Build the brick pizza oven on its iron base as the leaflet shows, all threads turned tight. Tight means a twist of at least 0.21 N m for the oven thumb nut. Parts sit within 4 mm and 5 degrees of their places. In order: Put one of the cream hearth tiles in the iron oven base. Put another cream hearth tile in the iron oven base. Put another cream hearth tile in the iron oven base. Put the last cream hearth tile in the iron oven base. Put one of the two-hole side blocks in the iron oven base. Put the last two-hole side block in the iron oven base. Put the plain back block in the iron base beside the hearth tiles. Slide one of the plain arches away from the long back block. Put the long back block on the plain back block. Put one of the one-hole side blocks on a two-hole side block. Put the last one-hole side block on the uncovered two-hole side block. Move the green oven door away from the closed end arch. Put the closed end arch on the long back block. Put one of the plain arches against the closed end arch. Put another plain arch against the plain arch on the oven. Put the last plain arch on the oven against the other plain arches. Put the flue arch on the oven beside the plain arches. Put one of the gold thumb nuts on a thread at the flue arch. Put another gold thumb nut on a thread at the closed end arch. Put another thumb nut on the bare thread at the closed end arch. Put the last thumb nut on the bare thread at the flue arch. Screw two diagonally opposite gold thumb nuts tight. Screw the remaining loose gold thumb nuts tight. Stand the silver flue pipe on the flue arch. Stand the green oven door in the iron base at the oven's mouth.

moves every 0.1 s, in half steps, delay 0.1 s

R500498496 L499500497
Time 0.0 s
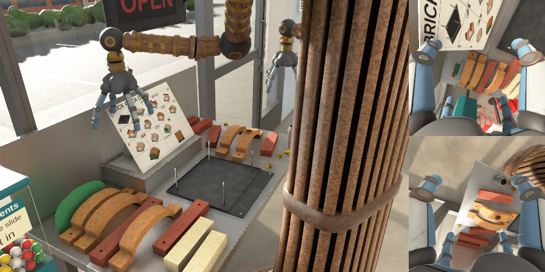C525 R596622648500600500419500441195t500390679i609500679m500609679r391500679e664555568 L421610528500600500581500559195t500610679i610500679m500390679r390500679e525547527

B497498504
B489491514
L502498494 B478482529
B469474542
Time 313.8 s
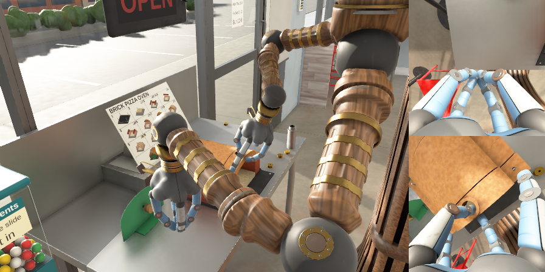C525 R535656527469593518580536453012t500484678i621500676m500515678r385500677e576562613 L478646420500600500474500597005t500512679i513500680m500488679r486500680e541593339

Ri514500491r483500491
Ri518500488r483500490
Ri515500489m500501501r484500489
Ri511500491r485500489
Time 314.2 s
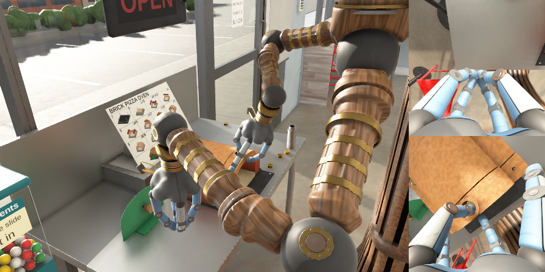C525 R535656527469593518580536453015t500482678i636500666m500517678r369500669e576562613 L478646420500600500474500597005t500512679i513500680m500488679r486500680e541593339

hold
Ri505500496r492500494
R506496502i508500493
R512486512i505500496
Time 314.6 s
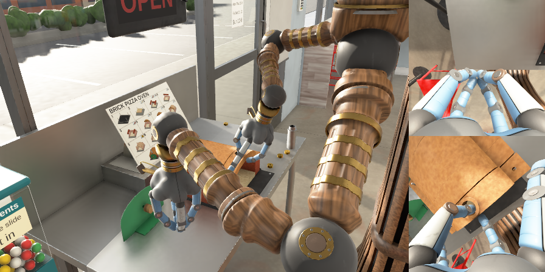C525 R535656528469593518580536453016t500482678i642500661m500518679r354500658e576561613 L478646420500600500474500597005t500512679i513500680m500488679r486500680e541593339

R520474524498502499500t500497501i504500497m500503500e520472524
R536474544496508498500t500491501m500508500
R553478564493512495500t500489499m500510500
R569484597493522491500t500490498
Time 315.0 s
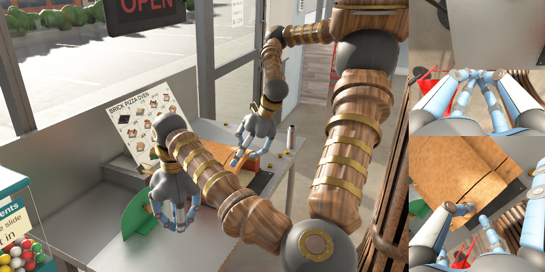C525 R541651534471594516579533449031t500474679i645500658m500524679r354500658e585556621 L477646419500600501474500596005t500512679i513500680m500488679r486500680e541592339

R573488594486526492500t500496499
R569494588487526490500t500501500
R563496581488526488500
R562498579488526488500
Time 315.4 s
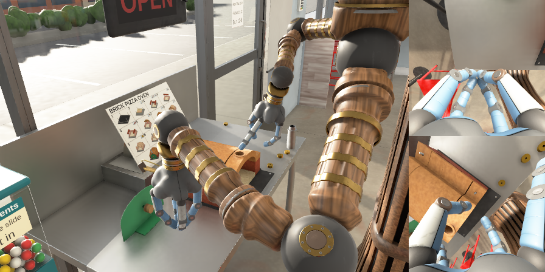C525 R557649555480597511569522431038t500471678i645500659m500528679r354500658e614551637 L478645421500600500474500597005t500512679i513500680m500488679r486500680e541592339

R564500580488526488500
R565506582490528487500
R566514585490526487500
R563528581490526487500
